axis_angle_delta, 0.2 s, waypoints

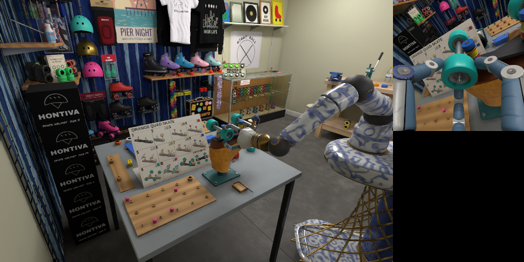R 691 214 1039, 79 -59 -17, -41 -31 -86, 57, tips 0 -35 146, 32 18 147, -33 20 147. Base. Camera 588 1067 1424, 26 -88 -40, -96 -29 0

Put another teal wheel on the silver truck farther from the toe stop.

position: -0.7 0.5 0.1; gripper: 6.9; thumb: 0.0 -0.9 0.0; index: 0.7 0.4 0.0; middle: -0.7 0.4 0.0
